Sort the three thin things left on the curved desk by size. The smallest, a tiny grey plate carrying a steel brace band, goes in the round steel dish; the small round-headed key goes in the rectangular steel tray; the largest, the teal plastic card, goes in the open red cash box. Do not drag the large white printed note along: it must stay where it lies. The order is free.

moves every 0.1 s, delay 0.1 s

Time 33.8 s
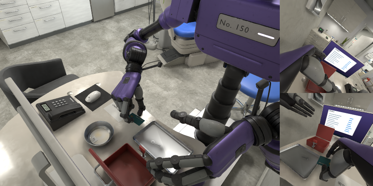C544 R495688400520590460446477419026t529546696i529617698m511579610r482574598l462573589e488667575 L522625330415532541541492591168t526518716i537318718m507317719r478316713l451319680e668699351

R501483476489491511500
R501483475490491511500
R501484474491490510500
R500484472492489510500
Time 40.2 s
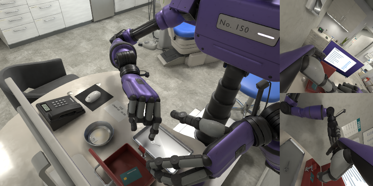C544 R504661366491575435557450434074t527513718i527649719m511576630r483570615l463568604e466653544 L522625330415532542542492591168t526518716i537318718m507317719r478316713l451319680e668699351

R514493530497499501500t499497500
R511496521499499500500
R507498511
hold
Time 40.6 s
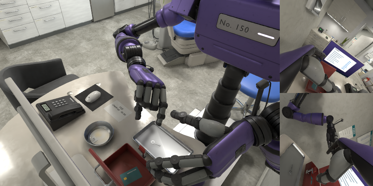C544 R510657378490570430557446438083t527507718i526656719m511576630r483570615l463568604e470651562 L522625330415532542541492591168t526518716i537318718m507317719r478316713l451319680e668699351

hold
hold
hold
hold
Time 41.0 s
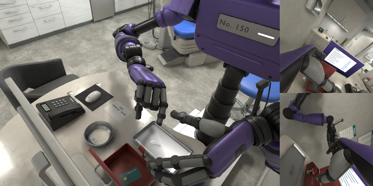C544 R510657378491571431558447438083t526507718i526656719m511576630r483570615l463568604e469651562 L522625330415532541541492591168t526518716i537318718m507317719r478316713l451319680e668699351

hold
hold
hold
hold
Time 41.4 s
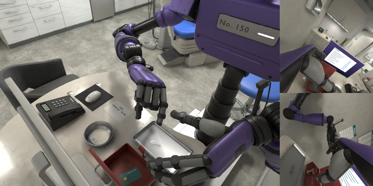C544 R510657378491572431558447438083t526507718i526656719m511576630r483570615l463568604e469650562 L522625330415532541541492591168t526518716i537318718m507317719r478316713l451319680e668699351

hold
hold
hold
hold
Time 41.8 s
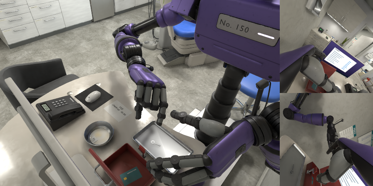C544 R510657378491572431558447438083t526507718i526656719m511576630r483570615l463568604e469650562 L522625330415532541541492591168t526518716i537318718m507317719r478316713l451319680e668699351

done
